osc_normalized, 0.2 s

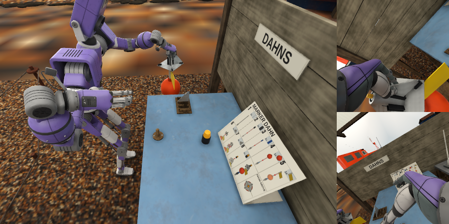R 263 -402 1290, 27 84 -47, 95 -31 0, 96, tips 15 -12 123, 21 106 124, 4 106 125, -13 107 122. L 507 346 1033, 4 29 -96, -100 -5 -6, 0, tips 14 -38 124, 24 -51 125, 4 -50 125, -10 -43 56. Base. Camera 443 -885 1658, 2 71 -71, 100 -4 -2

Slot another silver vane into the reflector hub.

[0.000, 0.000, 0.000, 0.000, 0.000, 0.000, -1.00, 0.000, 0.000, 0.000, 0.000, 0.000, 0.000, 0.000, 0.000, 0.000, 0.000, 0.000, 0.000, 0.000, 0.000, -0.047, 0.000, 0.000, 0.000, 1.00, 0.000, 0.000, 0.000, 0.000, 0.000, 0.000, 0.000, 0.000, 0.000, 0.000, 0.000, 0.000, 0.000, 0.000, 0.000]
